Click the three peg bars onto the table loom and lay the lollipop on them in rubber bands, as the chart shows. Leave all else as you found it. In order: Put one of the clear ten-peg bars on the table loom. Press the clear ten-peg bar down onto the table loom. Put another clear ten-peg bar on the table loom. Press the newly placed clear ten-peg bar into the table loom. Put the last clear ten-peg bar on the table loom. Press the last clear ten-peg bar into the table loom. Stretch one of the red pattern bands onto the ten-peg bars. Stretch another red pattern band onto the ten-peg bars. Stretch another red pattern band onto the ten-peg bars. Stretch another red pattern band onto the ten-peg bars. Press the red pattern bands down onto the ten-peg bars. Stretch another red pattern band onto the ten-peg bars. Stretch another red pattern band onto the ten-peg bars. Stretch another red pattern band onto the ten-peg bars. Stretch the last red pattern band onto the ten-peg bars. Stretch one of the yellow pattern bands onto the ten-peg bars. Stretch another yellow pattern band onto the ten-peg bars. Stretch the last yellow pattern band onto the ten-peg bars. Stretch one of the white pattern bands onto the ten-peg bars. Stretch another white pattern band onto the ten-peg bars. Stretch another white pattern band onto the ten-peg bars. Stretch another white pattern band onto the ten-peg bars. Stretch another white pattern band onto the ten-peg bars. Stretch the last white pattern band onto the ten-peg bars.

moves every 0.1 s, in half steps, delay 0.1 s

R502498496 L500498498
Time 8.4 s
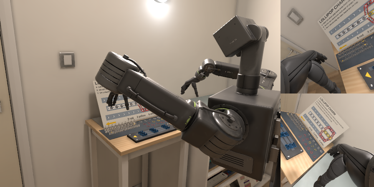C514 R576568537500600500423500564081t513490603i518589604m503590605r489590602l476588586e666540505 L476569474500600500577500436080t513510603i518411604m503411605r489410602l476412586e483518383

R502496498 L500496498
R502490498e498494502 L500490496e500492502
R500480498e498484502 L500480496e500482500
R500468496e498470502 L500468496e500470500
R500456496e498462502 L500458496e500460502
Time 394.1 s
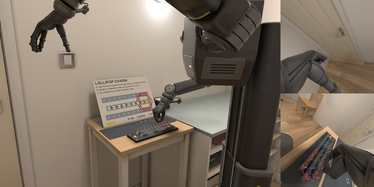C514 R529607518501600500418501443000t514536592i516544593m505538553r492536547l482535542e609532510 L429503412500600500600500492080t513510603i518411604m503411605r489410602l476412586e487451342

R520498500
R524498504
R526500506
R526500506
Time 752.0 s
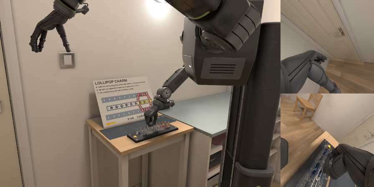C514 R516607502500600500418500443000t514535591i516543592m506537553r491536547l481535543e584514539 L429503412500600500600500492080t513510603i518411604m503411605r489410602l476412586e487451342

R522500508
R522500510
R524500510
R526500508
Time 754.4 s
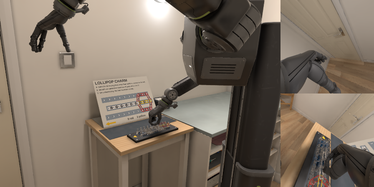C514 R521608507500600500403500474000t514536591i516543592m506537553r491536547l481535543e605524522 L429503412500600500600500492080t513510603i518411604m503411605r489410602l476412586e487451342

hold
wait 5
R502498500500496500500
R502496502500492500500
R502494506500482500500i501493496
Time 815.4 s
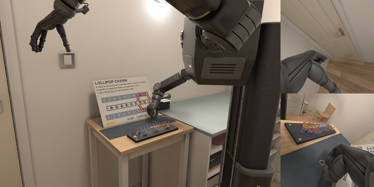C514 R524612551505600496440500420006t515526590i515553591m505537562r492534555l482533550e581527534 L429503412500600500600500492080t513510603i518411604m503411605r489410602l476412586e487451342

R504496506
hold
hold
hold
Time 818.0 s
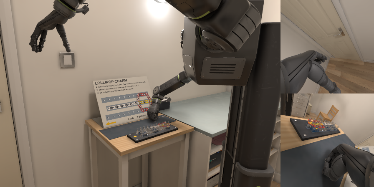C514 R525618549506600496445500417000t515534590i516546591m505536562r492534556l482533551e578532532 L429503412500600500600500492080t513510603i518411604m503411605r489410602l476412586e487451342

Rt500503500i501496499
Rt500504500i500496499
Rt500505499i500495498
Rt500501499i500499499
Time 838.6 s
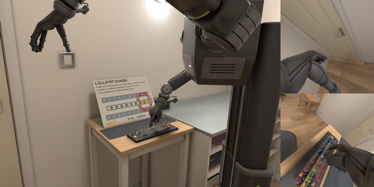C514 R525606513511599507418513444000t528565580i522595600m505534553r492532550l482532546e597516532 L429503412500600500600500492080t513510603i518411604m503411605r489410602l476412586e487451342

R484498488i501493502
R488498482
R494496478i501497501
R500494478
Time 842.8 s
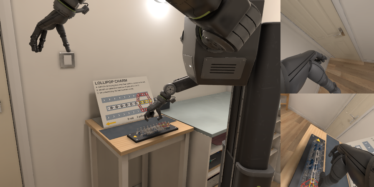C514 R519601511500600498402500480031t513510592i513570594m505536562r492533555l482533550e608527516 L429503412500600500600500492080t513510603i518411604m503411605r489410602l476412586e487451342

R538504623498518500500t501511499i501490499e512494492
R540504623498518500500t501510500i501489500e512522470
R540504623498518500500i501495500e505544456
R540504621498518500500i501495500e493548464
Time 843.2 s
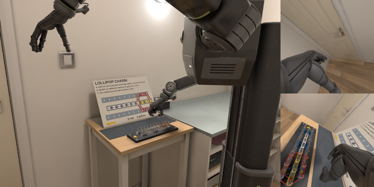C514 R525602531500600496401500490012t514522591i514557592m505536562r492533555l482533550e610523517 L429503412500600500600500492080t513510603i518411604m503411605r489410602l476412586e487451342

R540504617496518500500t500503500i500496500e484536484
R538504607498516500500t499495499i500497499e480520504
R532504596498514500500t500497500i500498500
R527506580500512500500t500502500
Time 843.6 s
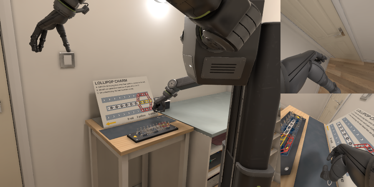C514 R532603551499600494400499500009t514523590i515553591m505536562r492533555l482533550e608530513 L429503412500600500600500492080t513510603i518411604m503411605r489410602l476412586e487451342

R523512566500510500500t500502499i500498499
R519522552t500501500i500499500
R515534540500504498500t500500499
R510536528t501503499i501497499m500500499r500501499l500500499
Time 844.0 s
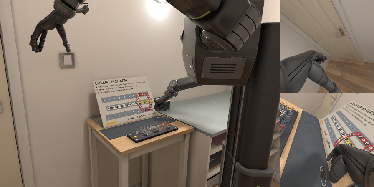C514 R535605561499600493400499505007t514525590i515552591m505536562r492533555l482533550e604532516 L429503412500600500600500492080t513510603i518411604m503411605r489410602l476412586e487451342

R506530516t501500500i500499500m500500501r500501500l501500500
R506520508t500502500i500497499m501500500
R504510502t500501501i500501501m500500501r500500501l500500501
hold
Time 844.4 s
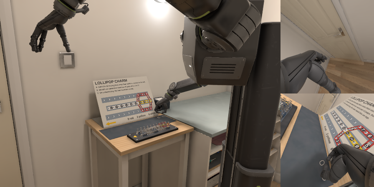C514 R536611565500600493400500505005t515526590i515551591m505536562r492534555l483533550e600535517 L429503412500600500600500492080t513510603i518411604m503411605r489410602l476412586e487451342

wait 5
Ri499500500
hold
hold
R500508498i500499500
R498516496t500503499i501497499m500500499r500500499l500500499
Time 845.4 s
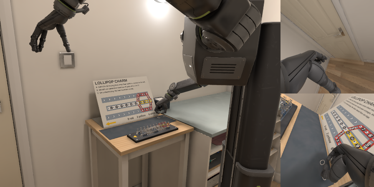C514 R536611565500600493400500505005t515527591i515552592m505536562r492534556l482533550e600535517 L429503412500600500600500492080t513510603i518411604m503411605r489410602l476412586e487451342

R496526494500502502500t500502500i500497500m500501500r499500500l501500500
R496528494t500501499i500498499
R498526496t500503499i500497499m500500499r500500499l500500499
R502520496t500499500i500499500m500500501r501500500l500501500
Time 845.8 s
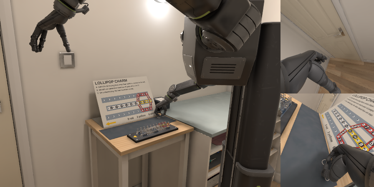C514 R535614565499600493400500506002t515529590i515550592m505536562r492534555l482533550e598537516 L429503412500600500600500492080t513510603i518411604m503411605r489410602l476412586e487451342

R506512492t500501499i500497499m500500499r500500499l500500499
R512506486500502500500t500500501i500500501m500500501r500500501l500500501
R516502480500506500500t500501500i500498499l500499500
R518500476500510500500t500501501i500501501l500500501
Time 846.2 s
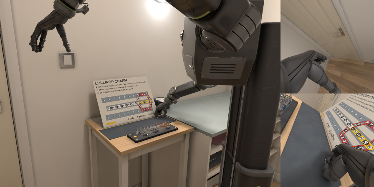C514 R536618564499600493400499506000t515529589i515548591m505537561r492534555l482533550e597539515 L429503412500600500600500492080t513510603i518411604m503411605r489410602l476412586e487451342

R518498474500512500500
R516496476500512500500
R510492484
R504486492
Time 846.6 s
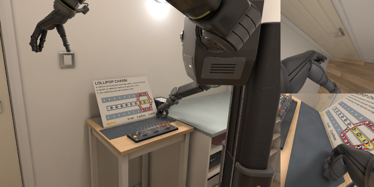C514 R538617560499600493401500513000t515530590i515550592m505536562r492534556l482533550e601538512 L429503412500600500600500492080t513510603i518411604m503411605r489410602l476412586e487451342

R500482498500502500500
R500480500
hold
hold
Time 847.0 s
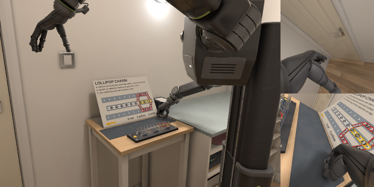C514 R539615560499600493401500515000t515530590i515549592m505536562r492534556l482533550e603537511 L429503412500600500600500492080t513510603i518411604m503411605r489410602l476412586e487451342

hold
hold
R500496500502496500500t500497500i500503499
R500496500502488500500t500496500
R500494500500476500500i499503500
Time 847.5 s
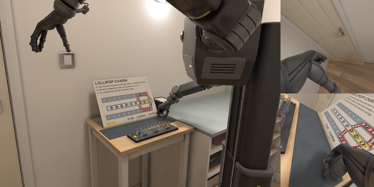C514 R539614560499600493401500514000t515530590i515549592m505536562r492534556l482533550e604536511 L429503412500600500600500492080t513510603i518411604m503411605r489410602l476412586e487451342

R500492502500466502500
R500492504500458500500
R500492504500452500500
R500492504500450500500
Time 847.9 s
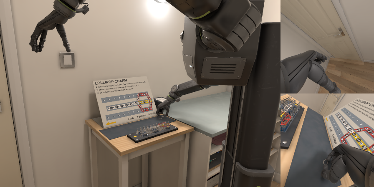C514 R538614560500600493400499498005t515526590i515552592m505536562r492534556l482533551e601536514 L429503412500600500600500492080t513510603i518411604m503411605r489410602l476412586e487451342

R500492504500450500500
R500490504500450500500
R498490504500450500500
R498490502500450500500e461484541
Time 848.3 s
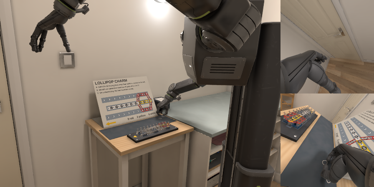C514 R538613561502600494405499469005t515526590i515552592m505536562r492534556l482533551e596535520 L429503412500600500600500492080t513510603i518411604m503411605r489410602l476412586e487451342

R500490502500452500500e463478543
R500492502500460500500e467474543
R500494502500468500500e473474538
R502494502500476498500
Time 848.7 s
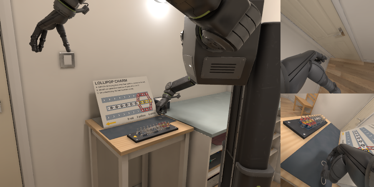C514 R538611562503600494417499444005t515526590i515552592m505536562r492534556l482533551e590532526 L429503412500600500600500492080t513510603i518411604m503411605r489410602l476412586e487451342

R502496500500484498500
Re490490512
hold
hold
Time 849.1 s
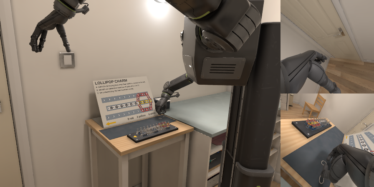C514 R538611562504600495424500435005t515526590i515552592m505536562r492534556l482533551e587530530 L429503412500600500600500492080t513510603i518411604m503411605r489410602l476412586e487451342

R502498498
hold
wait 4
R498508498t500502500i500499500
R496516498t500504499i501496499m500500499r500500499l500500499
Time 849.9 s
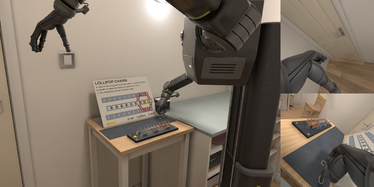C514 R538611562504600495424500435005t515526590i515552592m505536562r492534556l482533551e587529530 L429503412500600500600500492080t513510603i518411604m503411605r489410602l476412586e487451342

R494526496500498500500t500503500i501497500m500500501r500499500
R494528496i500498499m500501500r500500499
R496526498t500503499i500497498m500500498r500500498l501500498
R500520498t500498500i500499500m500501500r500501500l501500500
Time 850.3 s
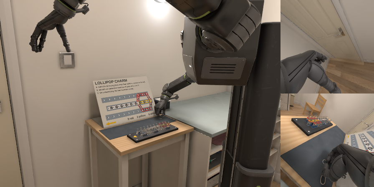C514 R537615562505600494424500435001t515529590i515549591m505537562r492534555l482533550e584532530 L429503412500600500600500492080t513510603i518411604m503411605r489410602l476412586e487451342

R500512498t500501499i500497499m500500499r499500500
Rt500500501i500501501m500500502r500500501
Rt500501501l500500501
R502498498m500500501
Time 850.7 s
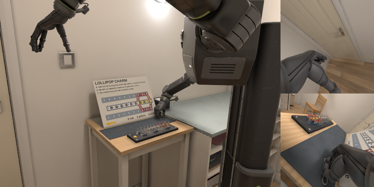C514 R536618562505600494424500435000t515530590i516548591m505537562r492534555l482533550e581533530 L429503412500600500600500492080t513510603i518411604m503411605r489410602l476412586e487451342

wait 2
Rt500505500i500496501
hold
Ri501495500
Rt500504500i501495499
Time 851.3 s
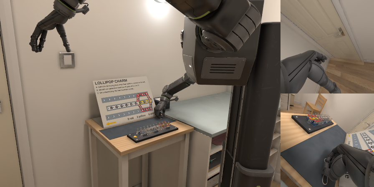C514 R536618562505600495424500435000t515533591i516546592m505537562r492534555l482533550e582533530 L429503412500600500600500492080t513510603i518411604m503411605r489410602l476412586e487451342

Rt500504500i501495499
Ri501495499
Rt500505499i500495498
Rt500502498i500498498
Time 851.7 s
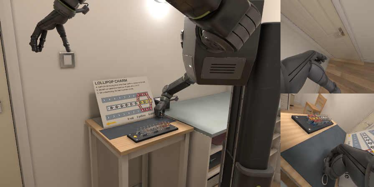C514 R536618562504600495424500435000t515535592i516544593m505537562r492534555l482533550e582533530 L429503412500600500600500492080t513510603i518411604m503411605r489410602l476412586e487451342

Rt500505497i500495497m500500499r500500499l500500499
Rt501506496i501494496m500500497r500500497l500500498
hold
Rm500500497l501500498
R502498500m500500497r500500498l501500498
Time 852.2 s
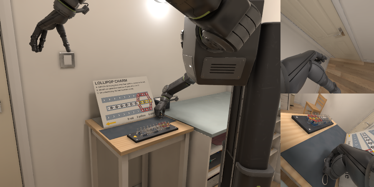C514 R536618562505600495424500435000t514536591i516544592m505537560r492534553l482533548e582533530 L429503412500600500600500492080t513510603i518411604m503411605r489410602l476412586e487451342

R504492502r500500498
R506488504m500500497r500500498l500500498
R506484502r500500498l500500498
R504484498m500500498
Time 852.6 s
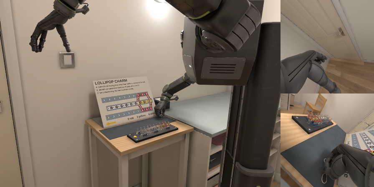C514 R537617563504600495424500435000t514536591i516544592m505537556r492534551l482533546e582533530 L429503412500600500600500492080t513510603i518411604m503411605r489410602l476412586e487451342

R498486494m500500498r500501498l500501499
R494490490l500501499
R492494490
R494498490r499501499l500501499
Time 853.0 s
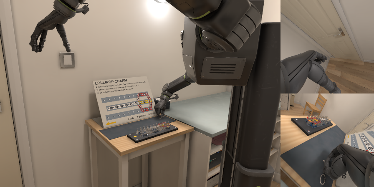C514 R536615562505600495424500434000t514536591i516544592m505537554r492535549l482534545e584532530 L429503412500600500600500492080t513510603i518411604m503411605r489410602l476412586e487451342

R496502494
R500504496
R500504498
hold
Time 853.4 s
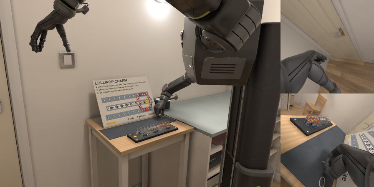C514 R535615561505600495424500435000t514536591i516544592m505537554r491535548l482535544e584532530 L429503412500600500600500492080t513510603i518411604m503411605r489410602l476412586e487451342

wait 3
Rt501504497i501496497m500500502r500500501l500500501
Rt500499499i500500499r500500503l500500503
Rt501496499i500503499m500500505r500499507l501498504
Rt500496499l501498505
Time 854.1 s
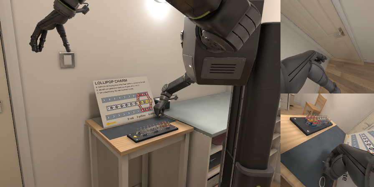C514 R535616561505600495424500435000t514535591i516544592m506537556r491535550l482535545e583532530 L429503412500600500600500492080t513510603i518411604m503411605r489410602l476412586e487451342

Ri499503500l501498503
Rm500500502l500500501
Ri500501500m500500502r500500501l500500501
hold
Rm500500502
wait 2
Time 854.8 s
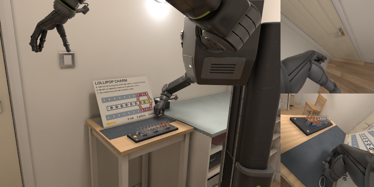C514 R535616561505600495424500435000t514531590i516548592m506537562r491534555l482533550e583532530 L429503412500600500600500492080t513510603i518411604m503411605r489410602l476412586e487451342

Rt500504501i500495500
hold
Rt500504500
Rt500504500i501495499
Rt500505499
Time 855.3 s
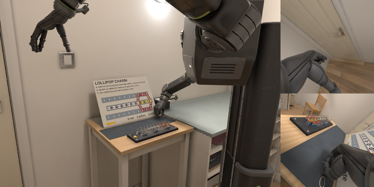C514 R535616561505600495424500435000t514535591i516544592m506537562r491534555l482533550e583532530 L429503412500600500600500492080t513510603i518411604m503411605r489410602l476412586e487451342

Ri501495498
Rt500504499i500498499
Rt501504497i501496497
Rt501506496i501493496m500500498r500500497l500500498
Rt501507495i501492495m500500497l501500498
hold
R502496498i501493495m500500497r500500498l501501498
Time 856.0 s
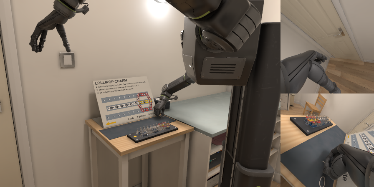C514 R535616561505600495424500435000t515535592i518543593m506537560r491534553l482533548e583532530 L429503412500600500600500492080t513510603i518411604m503411605r489410602l476412586e487451342

R502492498t499508495m500500497r500500498
R502486498r500500498l500500498
R502480498m500500497r500500498l500500498
R502474498r500500498
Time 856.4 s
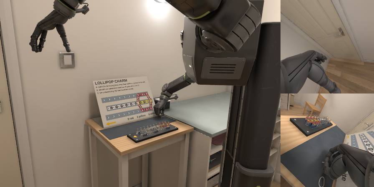C514 R535614561505600495424500435000t515535592i518543592m506537557r492534551l482533546e584532530 L429503412500600500600500492080t513510603i518411604m503411605r489410602l476412586e487451342

R502470496m500500498r500500498l500501498
R502470496m500500498r500501498
R502478498m500501498r500501498l500501498
R500484498
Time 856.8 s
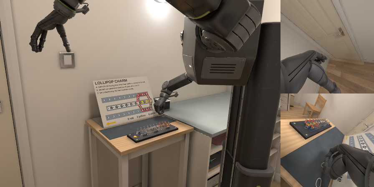C514 R535610561505600495424500435000t515535592i518543592m506537554r492534549l482534544e587529530 L429503412500600500600500492080t513510603i518411604m503411605r489410602l476412586e487451342

R500492498r500501499l500501499
Rr500501499
hold
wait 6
R502500488500504500500
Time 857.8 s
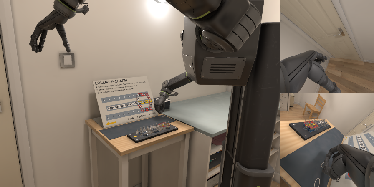C514 R535609561505600495424500435000t515535592i518543592m506538553r492536547l482535543e588528530 L429503412500600500600500492080t513510603i518411604m503411605r489410602l476412586e487451342

R500502476500506500500e518496494
R495504458500510500500e530496488
R493506446500514502500e536498481
R493506446500514502500
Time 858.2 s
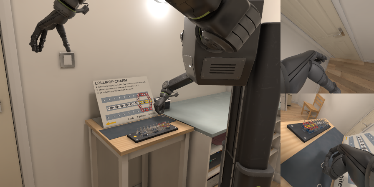C514 R535610557505600495422500437000t515535592i518543592m506538553r492536547l482535543e590528530 L429503412500600500600500492080t513510603i518411604m503411605r489410602l476412586e487451342

R495508454500512502500
R497512468
R498518480500504500500
R496520488
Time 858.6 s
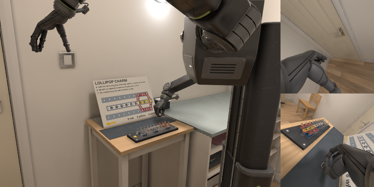C514 R534611550504600494418500442000t515535592i518543592m506538553r492536547l482535543e595528526 L429503412500600500600500492080t513510603i518411604m503411605r489410602l476412586e487451342

R494518492
R492516490
R490512490
R490512490
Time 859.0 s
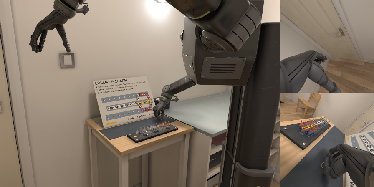C514 R532615549504600494418500443000t515535592i518543592m506538553r492536547l482535543e594531525 L429503412500600500600500492080t513510603i518411604m503411605r489410602l476412586e487451342

R492510492
R494506494
hold
hold
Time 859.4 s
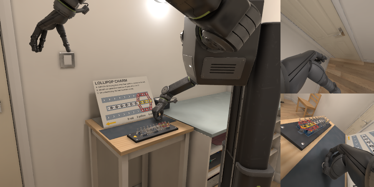C514 R531616548504600494418500443000t515535592i518543592m506538553r492536547l482535543e592532525 L429503412500600500600500492080t513510603i518411604m503411605r489410602l476412586e487451342

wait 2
Rt500504497i499497497m500500502r500500501l500500501
R502498498t500497498i498503498m500500505r500499503l500499503
Rt499492499i497508499m500499509r500499505l501497505
Rt500491500i498510500m500499507r500499504l501498506
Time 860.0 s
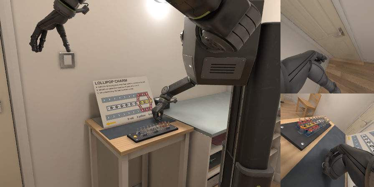C514 R531617548504600494418500443000t515535591i517543592m506538555r492535548l481535544e592532525 L429503412500600500600500492080t513510603i518411604m503411605r489410602l476412586e487451342

hold
Rt500497500i499503500m500500502r500500502
hold
Rr500500502
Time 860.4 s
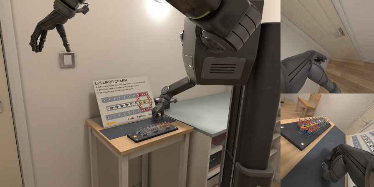C514 R531616548504600494418500443006t515526591i515553591m506537562r492534553l482533550e592532525 L429503412500600500600500492080t513510603i518411604m503411605r489410602l476412586e487451342

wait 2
R502496498r500500501
hold
R502494498r500499501
R502490498
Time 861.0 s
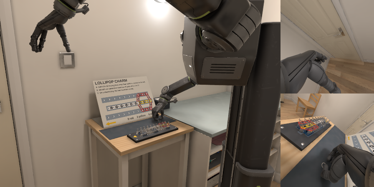C514 R531616548504600494418500443006t514526590i515553591m506537562r492534555l482533550e592532525 L429503412500600500600500492080t513510603i518411604m503411605r489410602l476412586e487451342

R502482498
R502474498500498500500
R504472502500490500500
R506476506500480500500
